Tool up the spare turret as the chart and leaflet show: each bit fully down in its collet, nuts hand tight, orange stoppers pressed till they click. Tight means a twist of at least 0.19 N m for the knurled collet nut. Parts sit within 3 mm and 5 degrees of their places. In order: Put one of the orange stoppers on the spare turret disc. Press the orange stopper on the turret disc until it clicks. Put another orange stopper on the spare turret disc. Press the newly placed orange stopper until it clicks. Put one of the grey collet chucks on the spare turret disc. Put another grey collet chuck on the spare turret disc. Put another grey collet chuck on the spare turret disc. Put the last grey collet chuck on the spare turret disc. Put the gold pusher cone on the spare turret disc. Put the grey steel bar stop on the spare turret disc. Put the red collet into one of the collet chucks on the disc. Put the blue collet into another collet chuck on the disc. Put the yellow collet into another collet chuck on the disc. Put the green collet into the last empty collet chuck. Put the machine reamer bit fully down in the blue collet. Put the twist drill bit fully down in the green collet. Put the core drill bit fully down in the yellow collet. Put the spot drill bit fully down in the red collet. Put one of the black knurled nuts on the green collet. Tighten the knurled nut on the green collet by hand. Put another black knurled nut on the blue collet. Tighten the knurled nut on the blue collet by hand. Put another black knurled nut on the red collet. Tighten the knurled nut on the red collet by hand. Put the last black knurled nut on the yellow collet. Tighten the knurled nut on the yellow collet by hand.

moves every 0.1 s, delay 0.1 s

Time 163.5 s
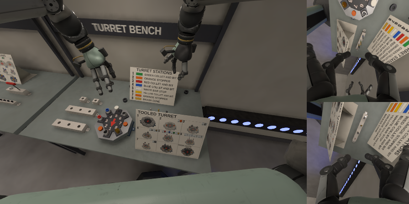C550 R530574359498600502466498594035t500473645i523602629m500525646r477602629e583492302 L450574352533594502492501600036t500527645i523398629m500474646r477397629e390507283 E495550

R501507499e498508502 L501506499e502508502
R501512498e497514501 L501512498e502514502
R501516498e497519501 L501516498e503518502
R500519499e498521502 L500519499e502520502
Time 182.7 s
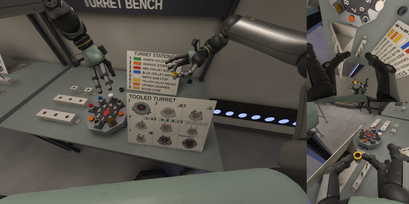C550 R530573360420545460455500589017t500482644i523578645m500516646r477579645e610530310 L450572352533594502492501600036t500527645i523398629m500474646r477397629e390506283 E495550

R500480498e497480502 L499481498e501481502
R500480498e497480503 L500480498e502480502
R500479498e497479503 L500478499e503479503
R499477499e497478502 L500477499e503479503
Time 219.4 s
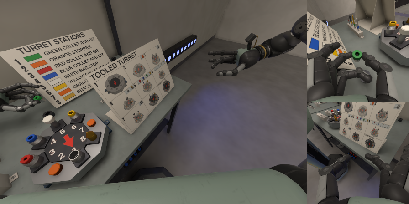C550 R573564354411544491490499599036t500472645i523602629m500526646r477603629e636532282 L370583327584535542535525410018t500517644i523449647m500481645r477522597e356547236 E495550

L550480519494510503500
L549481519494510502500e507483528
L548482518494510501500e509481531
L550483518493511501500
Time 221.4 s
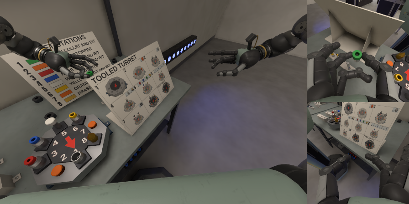C550 R573564354411544491490499599036t500472645i523602629m500526646r477603629e635531281 L427564348589546493492500400018t500517644i523449647m500481645r477522597e370527273 E495550

R500474499e498476503 L500474499e503475503
R499473499e497475503 L500473498e503475503
R499475499e498477503 L500475498e503477503
R500477499e498478503 L500477499e502478503
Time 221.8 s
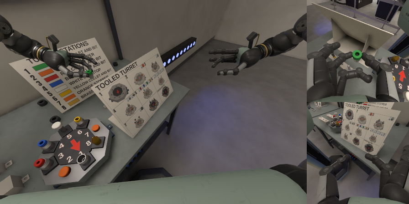C550 R573563354411544491490499599036t500472645i523602629m500526646r477603629e635530281 L427563348589546493492500400018t500517644i523449647m500481645r477522597e371526273 E495550

R500478499e499478502 L500479499e502478502
R500480499e499479502 L500480499e501479502
R500479498e499479502 L500479498e502479503
R500478498e499479502 L500479498e502479503
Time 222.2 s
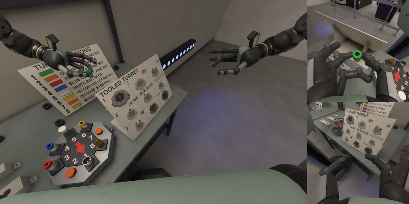C550 R573563354411544491490499599036t500472645i523602629m500526646r477603629e635531281 L427563348589546493492500400018t500517644i523449647m500481645r477522597e371527273 E495550

R499478499e498478502 L500479499e502478503
R499481499e498479503 L500480499e502480503
R499479499e498479503 L500478499e502479503
R500478498e499479503 L500479498e502479502
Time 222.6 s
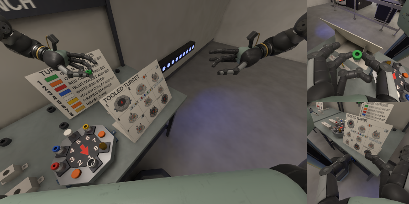C550 R573563354411544491490499599036t500472645i523602629m500526646r477603629e635531281 L427563348589546493492500400018t500517644i523449647m500481645r477522597e371527273 E495550

R500478498e499479503 L500479498e502479502
R500479499e498478502 L500479498e502479503
R500480499e498479503 L500480499e502480503
R499481498e499481503 L500481499e502480503
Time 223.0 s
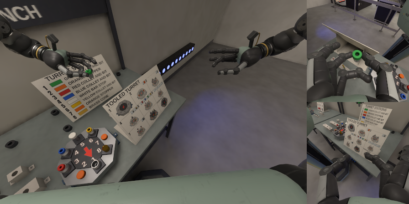C550 R573563354411544491490499599036t500472645i523602629m500526646r477603629e635530281 L427563348589546493492500400018t500517644i523449647m500481645r477522597e371526273 E495550

R499478498e499479503 L500478499e502478503
R500477499e498476502 L500476498e502477502
R500480498e498479503 L500480498e502480502
R499480498e498481503 L500481498e502481503
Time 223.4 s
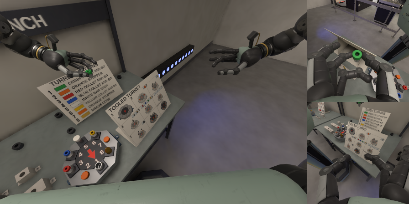C550 R573563354411544491490499599036t500472645i523602629m500526646r477603629e635531281 L427563348589546493492500400018t500517644i523449647m500481645r477522597e371527273 E495550

R500480499e499480503 L500480499e502480503
R500480499e498479503 L501480499e502479503
R500478499e498478503 L501478498e502478503
R499479498e498479503 L500479498e502479503
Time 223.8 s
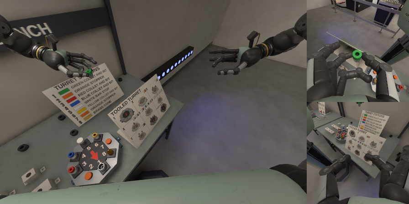C550 R573563354411544491490499599036t500472645i523602629m500526646r477603629e635531281 L427563348589546493492500400018t500517644i523449647m500481645r477522597e371527273 E495550

R499478498e498478502 L500478498e502479503
R500480498e499479502 L500480498e502480503
R500483498e499481503 L500483498e501481503
R500488499e499484502 L500488498e501484503
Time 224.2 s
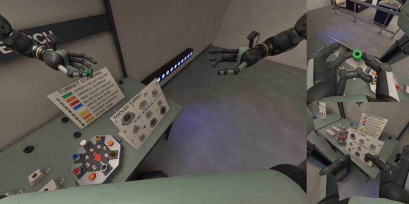C550 R573563354411544491490499599036t500472645i523602629m500526646r477603629e635531281 L427563348589546493492500400018t500517644i523449647m500481645r477522597e371526273 E495550

R499492499e499490502 L500492498e501490503
hold
L500498499
hold
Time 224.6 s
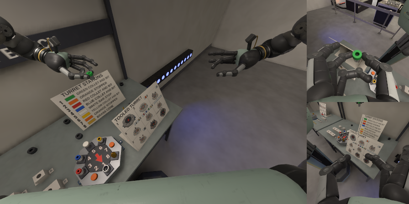C550 R573565354411544491490499599036t500472645i523602629m500526646r477603629e636533281 L427565348589546493492500400018t500517644i523449647m500481645r477522597e370528273 E495550

hold
hold
B500500503
B499500510
B498499521
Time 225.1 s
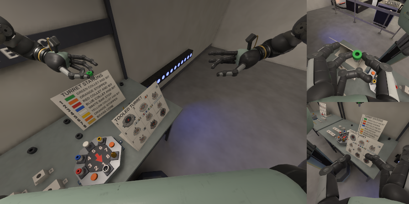C550 R573565354411544491490499599036t500472645i523602629m500526646r477603629e635532281 L427565348589546493492500400018t500517644i523449647m500481645r477522597e370528273 E495550

B497499534
B497498545
B496498553
B495498562
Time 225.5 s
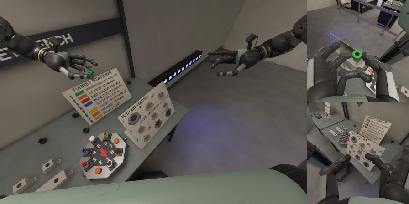C550 R573565354411544491490499599036t500472645i523602629m500526646r477603629e635532280 L427565348589546493492500400018t500517644i523449647m500481645r477522597e370528273 E495550

B494498567
B494497574
B494497576
B494497578
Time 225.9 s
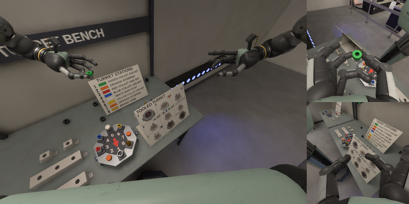C550 R573565354411544491490499599036t500472645i523602629m500526646r477603629e636532280 L427565348589546493492500400018t500517644i523449647m500481645r477522597e370528273 E495550

B494497578
B494497577
R500499498 B494497571
B495497565
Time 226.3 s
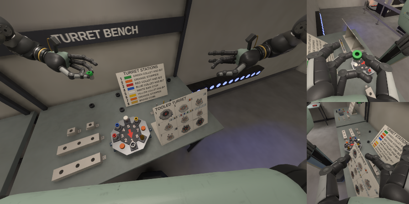C550 R573565354411544491490499599036t500472645i523602629m500526646r477603629e634532283 L427565348589546493492500400018t500517644i523449647m500481645r477522597e369528269 E495550

B496498559
B496498552
B496498541
B497499531
